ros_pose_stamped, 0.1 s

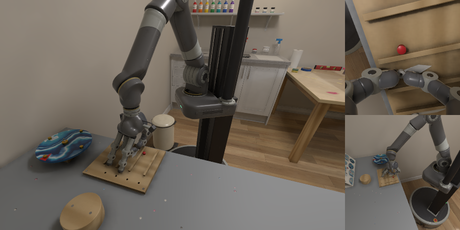R 418 308 21, 1 1 -100, 71 70 1, 6, tips 0 -17 158, 30 111 168, 0 12 161, -30 112 167. Base. Camera 387 836 486, -20 -84 -50, -98 22 1
pose: {position: {x: 0.4178, y: 0.3081, z: 0.0210}, orientation: {x: 0.386, y: 0.922, z: 0.005, w: 0.001}}
gripper: {position: 0.0055}
thumb: {thumb_x: 0.0000, thumb_y: -0.0172, thumb_z: 0.1582}
index: {index_x: 0.0303, index_y: 0.1107, index_z: 0.1677}
middle: {middle_x: 0.0000, middle_y: 0.0116, middle_z: 0.1608}
ring: {ring_x: -0.0303, ring_y: 0.1118, ring_z: 0.1671}
base: {forward: 0.0000, left: 0.0000, turn_left: 0.000}

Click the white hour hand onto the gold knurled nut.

pose: {position: {x: 0.4262, y: 0.3057, z: 0.0391}, orientation: {x: 0.386, y: 0.922, z: 0.001, w: 0.000}}
gripper: {position: 0.0003}
thumb: {thumb_x: 0.0000, thumb_y: -0.0135, thumb_z: 0.1563}
index: {index_x: 0.0303, index_y: 0.1069, index_z: 0.1701}
middle: {middle_x: 0.0000, middle_y: 0.0065, middle_z: 0.1577}
ring: {ring_x: -0.0303, ring_y: 0.1077, ring_z: 0.1699}
base: {forward: 0.0001, left: 0.0000, turn_left: 0.000}
